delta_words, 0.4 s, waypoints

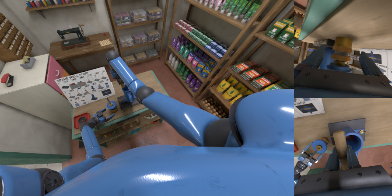R -205 595 522, 1 100 0, 90 -1 44, 25. L -350 835 364, 45 50 74, -85 0 52, 94. Base. Camera 901, 0 85 53, 100 0 0

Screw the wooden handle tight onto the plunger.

R left 73 up 3 near 67 ccw 10 close 24 L right 0 B500500500
